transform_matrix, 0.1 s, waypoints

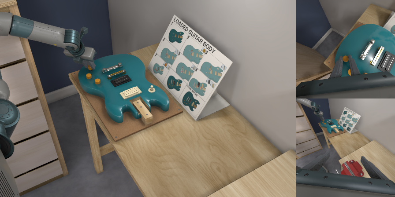R 550 -71 369, 14 73 -67, 98 -21 -3, 128. L 256 841 86, 16 45 -88, 95 -33 0, 23. Base. Camera 491 -440 1101, 2 72 -70, 100 -4 -1
right matrix: 0.158 0.978 0.137 0.550 0.649 -0.207 0.732 -0.071 0.744 -0.027 -0.668 0.369; gripper: 0.128
left matrix: 0.284 0.946 0.158 0.256 0.833 -0.325 0.448 0.841 0.475 0.004 -0.880 0.086; gripper: 0.023
base: 0.000 0.000 0.000

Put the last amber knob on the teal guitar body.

right matrix: 0.158 0.978 0.137 0.551 0.650 -0.208 0.731 -0.071 0.743 -0.026 -0.668 0.368
left matrix: 0.302 0.941 0.153 0.256 0.836 -0.339 0.433 0.840 0.459 -0.003 -0.889 0.069; gripper: 0.013
base: -0.001 0.000 0.000
